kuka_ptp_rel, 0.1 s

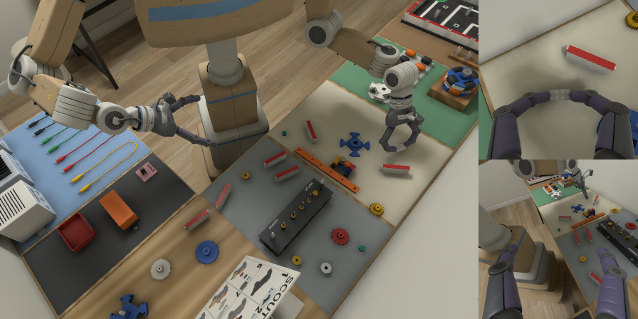R joints 38 45 -42 106 -72 16 136, 304 -116 240, -15 82 -55, 98 8 -16, 126, tips 0 -74 146, 0 74 147. L joints 10 1 40 79 -26 -59 79, 437 455 22, 52 4 -85, 7 -100 0, 26, tips 0 24 130, 0 -19 130. Torso joints 635. Base. Camera 830 -109 865, -52 7 -85, 26 96 -8

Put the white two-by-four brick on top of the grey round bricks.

L: PTP_REL {A1 -2.42, A2 -1.15, A3 -6.53, A4 5.30, A5 7.76, A6 -2.20, A7 1.96}
L: GRIP(11.3)
